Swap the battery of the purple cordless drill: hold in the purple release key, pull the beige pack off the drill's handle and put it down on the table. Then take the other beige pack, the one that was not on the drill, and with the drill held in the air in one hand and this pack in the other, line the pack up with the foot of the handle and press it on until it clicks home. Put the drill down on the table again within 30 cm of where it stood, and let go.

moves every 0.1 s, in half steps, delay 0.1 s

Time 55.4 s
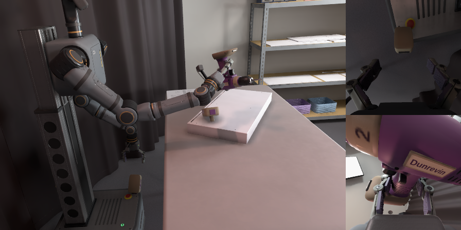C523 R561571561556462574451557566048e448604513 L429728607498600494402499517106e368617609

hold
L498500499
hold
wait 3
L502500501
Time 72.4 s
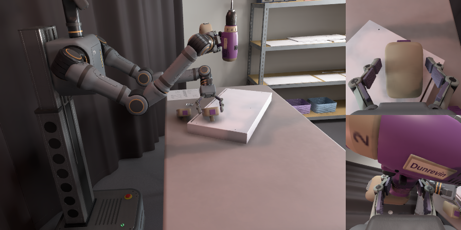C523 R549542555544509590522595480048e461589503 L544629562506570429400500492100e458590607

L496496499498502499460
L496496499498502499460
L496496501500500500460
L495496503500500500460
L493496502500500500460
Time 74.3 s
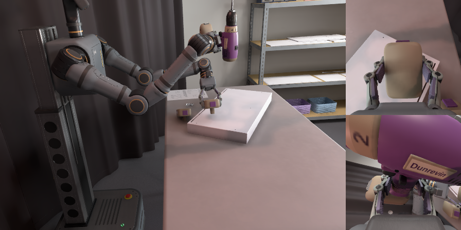C523 R550542555543508590522595480048e461589503 L544617563507569428400507497072e459590607

L486430529500546441500
L484442530503546440500
L484446530504546438500
L484444530506544437500
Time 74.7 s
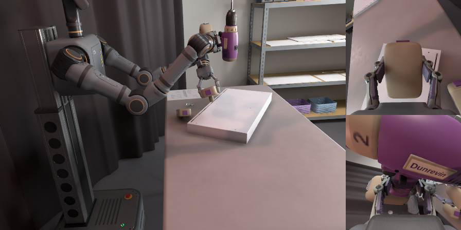C523 R550542555543509590522595480048e461589503 L543604568511567427410538521072e458591610

L485440533509542435500
L487436534509540435500
L486430537511538434500
L486426537511536434500
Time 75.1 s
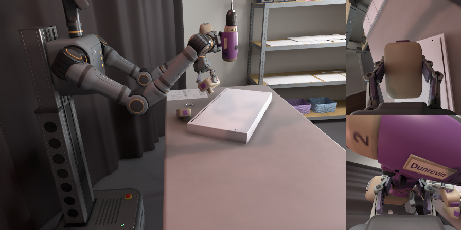C523 R549542555543509590522595480048e461589503 L541595573517565426437565542072e457593614

L485420539514534433500
L483416539516534434500
L479412537516532432500
L478410535518530432500
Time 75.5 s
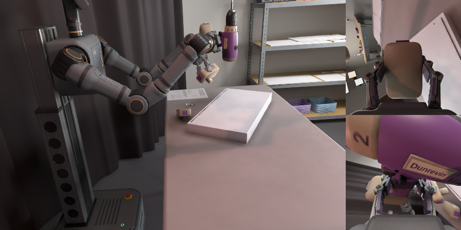C523 R549542555543509590522595480048e461589503 L539583579527562426475578557072e456593619

L474408534520530433500
L470406532522528433500
L465404529522528433500
L462406527524528434500
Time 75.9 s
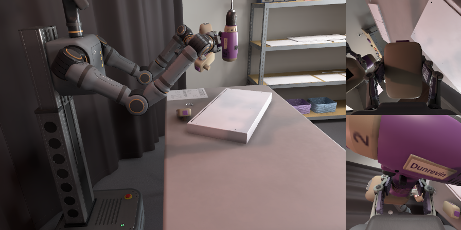C523 R549542555543509590522595480048e461589503 L536569585537558428515573566072e456592624

L457408522526528433500
L455410517528528433500
L453414510530526434500
L451418503531526437500
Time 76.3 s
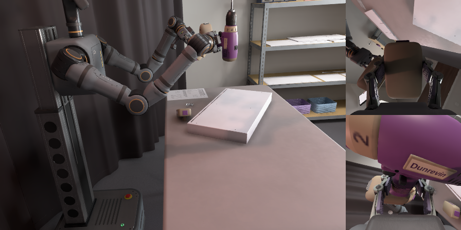C523 R549542555543509590522595480048e461589503 L530555589547553429550550570072e456591631

L453426497530524440500
L459434491529524444500
L473446479524520453500
L489458469521516463500
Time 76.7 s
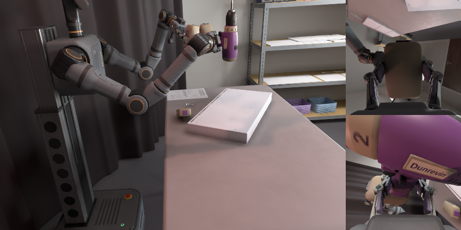C523 R549542555543509590522595480048e461589503 L523543589554547431572516568072e456588634

L505476460
L514488456508506490500
L511494466
L504496482501500498500
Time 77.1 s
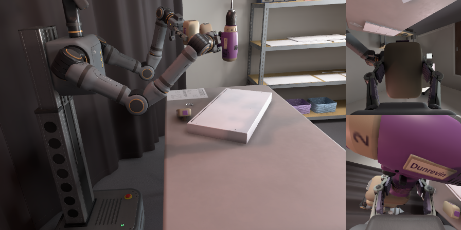C523 R549542556544509590522595480048e461589503 L524538584557545431578498563072e459587626

hold
hold
hold
hold
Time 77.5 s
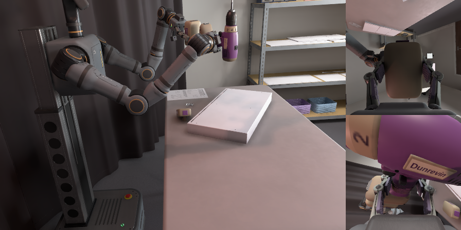C523 R549542555544509590522595480048e461589503 L525539581557545431578497563072e460587623

L497496497
L500496494498500499500
L503496490
L503496490
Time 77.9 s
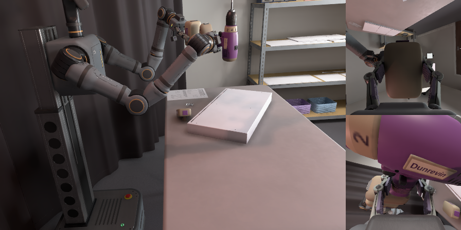C523 R550542555544509590522595480048e461589503 L525539581557545431578498563072e460587622

L504498489499502497500
L504498489
L504498489
L504498489496500499500
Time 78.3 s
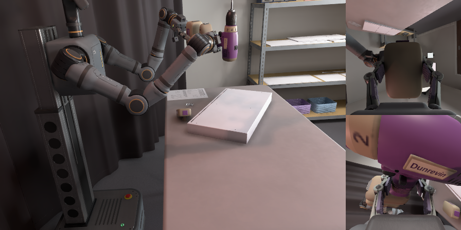C523 R549542555544509590522595480048e461589503 L527539579557544430578498562072e460587620

L503496490
L503498490
L503496490
L504496489
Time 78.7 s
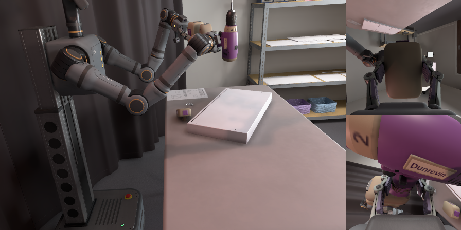C523 R549542555544509590522595480048e461589503 L529540577557543430578498562072e460588618

L504494489
L504494489
L504494489
L504496489
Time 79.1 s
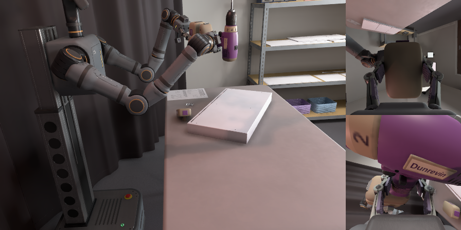C523 R549542555544509590522595480048e461589503 L530540575557543430578498562072e460587615

L504496489
L504496489
L504494489
L504494489
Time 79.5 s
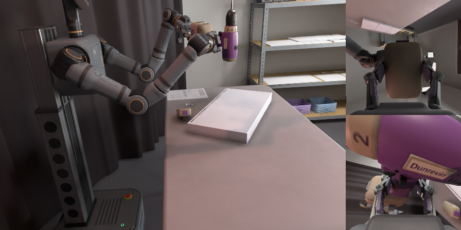C523 R549542555544509590522595480048e461589503 L532540573557543430578498562072e461587613

L504494489
L504494489
L503494490
L501494490
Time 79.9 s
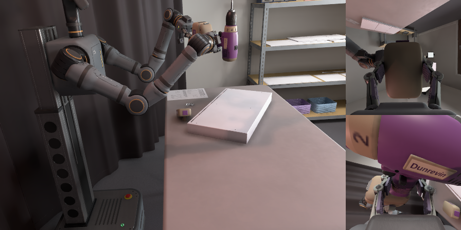C523 R549542555544509590522595480048e461589503 L533540571557543430578498562072e461586611

L501494492
L500494494
L500496494
hold
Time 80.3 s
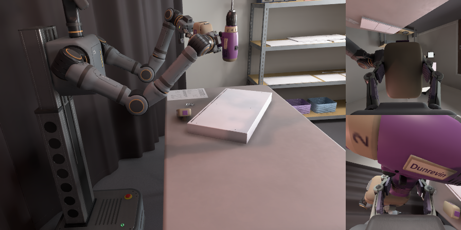C523 R550542555544508589522596480048e461589503 L534540570557543430578498562072e461586609

R494492500499500497500 L493494502
L493494502
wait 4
L492496504
L490496505
L489496507
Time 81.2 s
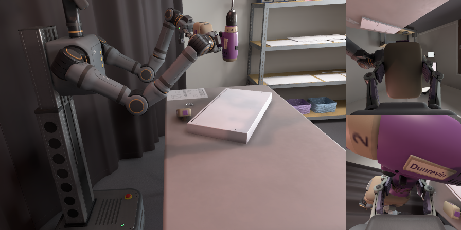C523 R550542555544508589522596480048e461589503 L534540570557543430578498562072e461586609

L489494509
hold
hold
hold
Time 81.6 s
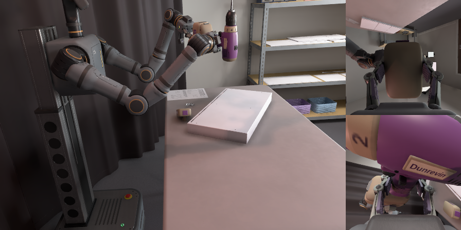C523 R550542556544508589522596480048e461589504 L534540571557542430578498562072e461586610

L494494500
hold
hold
hold
hold
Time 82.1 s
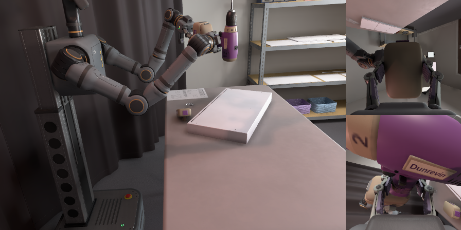C523 R550542555544508590522596481048e461589503 L534540570557543430578498562072e461586609

L493494502
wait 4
L493496502500500500534
hold
hold
hold
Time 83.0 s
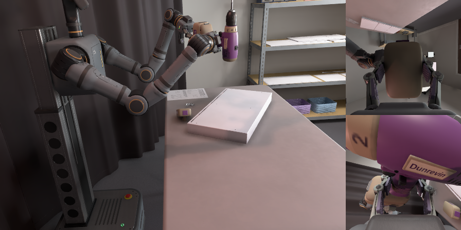C523 R550542555544509589522595480048e461589503 L534540570557542430578498562076e461586609

hold
hold
hold
hold
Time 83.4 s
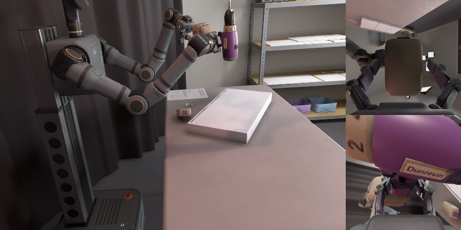C523 R550542555544509589523595480047e461589503 L534540571557543430578498562106e461586609

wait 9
L494496500
hold
hold
hold
hold
hold
L491494503
L473484525
L455470553
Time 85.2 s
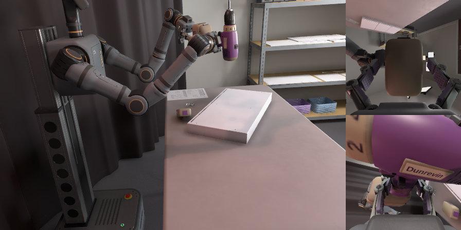C523 R550542555544509589523595480047e461589503 L534540571557543430578498562106e461586609

L442454588
R494492500498502499500 L438446612
R502504488494508500500 L446448632
R510520470487516500500 L459454638
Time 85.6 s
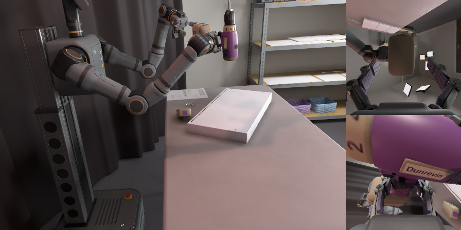C523 R550542555544509589523595479047e461589503 L526533584557543430578498562106e461584624

R519536447481526500500 L469460627
R526546428475534500500 L476466610
R526548414471540499500 L480470586
R523548404470542496500 L484476568
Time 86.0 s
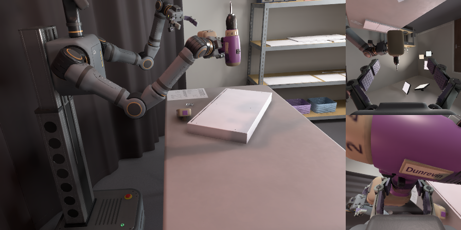C523 R554549547557519580518592465047e460592501 L521528605557543430578498562106e455577649

R519544399470542496500 L488484544
R515542396470542496500
R510538392470542496500
R507536389470542496500
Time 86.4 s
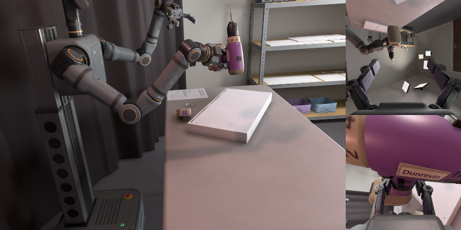C523 R558558530574530560509584446046e456596496 L520525612557543429579498562106e451573657

R501534387470542496500
R496532385469542498500
R491534381468542500500
R487534380468542502500
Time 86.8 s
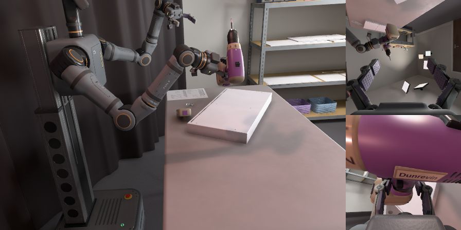C523 R559566512586538534496572431045e451600491 L520525612557543430578498562106e451573657

R481536378468542502500 L494496500
R477538377469542505500
R471540377468542506500
R467542376468542508500
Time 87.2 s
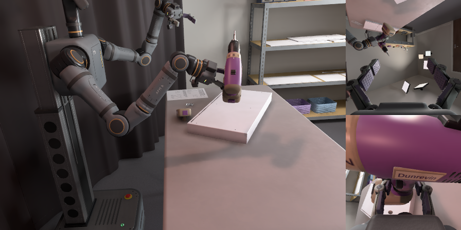C523 R557574492590543506477558422045e446603485 L520525612557543430578498562106e451573657

R463544376467542512500
R458548377468540515500
R453550379469540517500
R449552380471540518500
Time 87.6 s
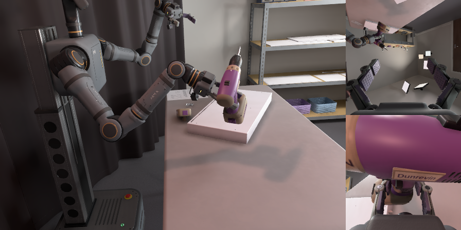C523 R552583472585548477455541420045e440606480 L520525612557543430578498562106e451573657

R444556383474538521500
R439556385475538524500
R436558388475538525500
R431556389475538525500
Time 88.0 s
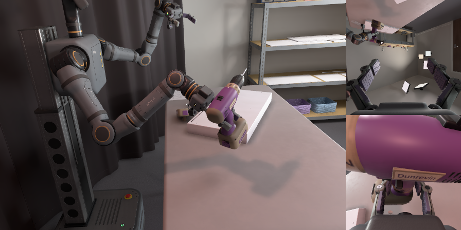C523 R544594453571552452435522427045e435607475 L520525612557543430578498562106e451573657

R428554392475538525500
R421552394477538526500
R417548395475538525500
R414546398474536523500
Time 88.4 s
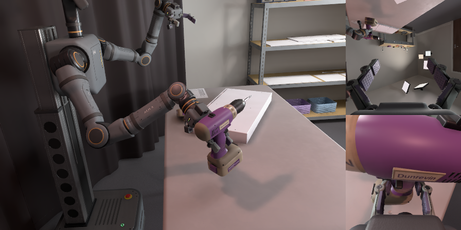C523 R533605435551553432419501441045e430607471 L520525612557543430578498562106e451573657

R417544407474534521500
R421542419475530519500
R436542439480526515500
R449540456484518511500
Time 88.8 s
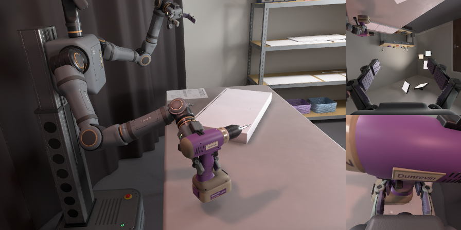C523 R521614420530547417411483457045e425608467 L520525611557543430578498562106e451573657

R466540476490512505500
R478536489495506503500
R487532500
R491524503
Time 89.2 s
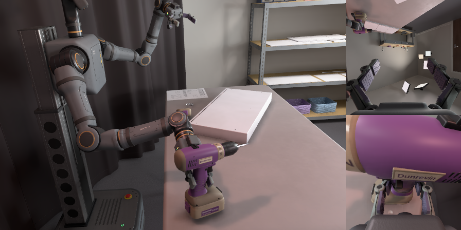C523 R516623415523544413410477464045e422609467 L520525611557543430578498562106e451573657

R494518506
R494516506
R496516505
hold
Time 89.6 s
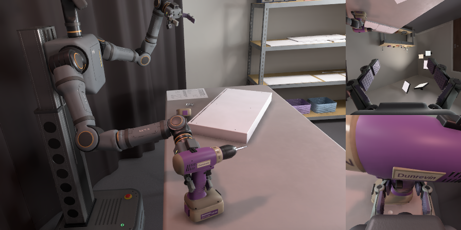C523 R516625415524543413409479465045e422610468 L519525612557543430578498562106e451573657

hold
hold
hold
hold
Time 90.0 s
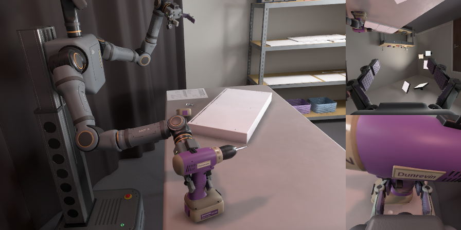C523 R516625415524543413409479465045e422610468 L519525612557543430578498562106e451573657

hold
hold
L504500501
hold
L504502501
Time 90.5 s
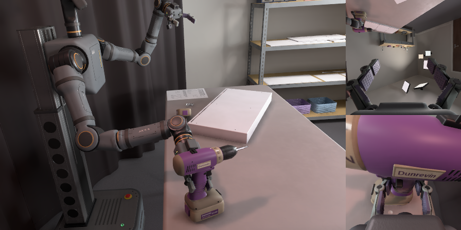C523 R516625415524543413409479465045e422610468 L520525612557543430578498562106e451573657

L502500501
hold
hold
R499494502499500497500
hold
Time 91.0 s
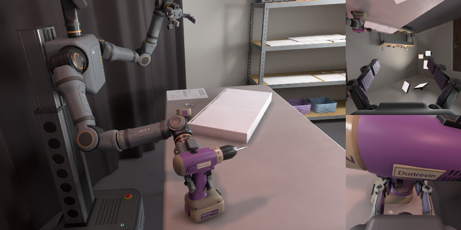C523 R516625415524543413409479465045e422610468 L520525612557543430578498562106e451573657

hold
hold
hold
R494492504498500499500
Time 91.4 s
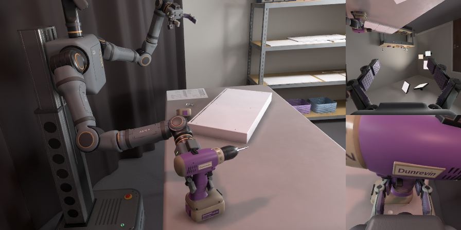C523 R516626415524543413409480465045e421610468 L521526612557543430578498562106e451573657

R496490505499500497500
hold
R497490503
hold
R497494501500500500540
hold
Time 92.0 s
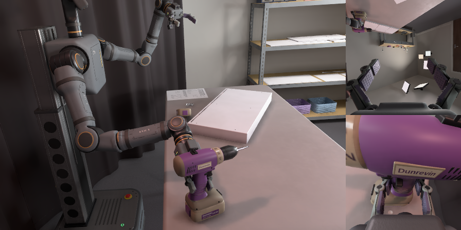C523 R516626415524543413408481465045e421610468 L521525612557543430578498562106e451573657

hold
hold
hold
hold
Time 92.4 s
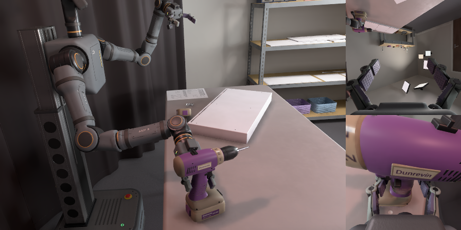C523 R516625415525543413408481465074e421610468 L520525612557543430578498562106e451573657

hold
hold
hold
hold
hold
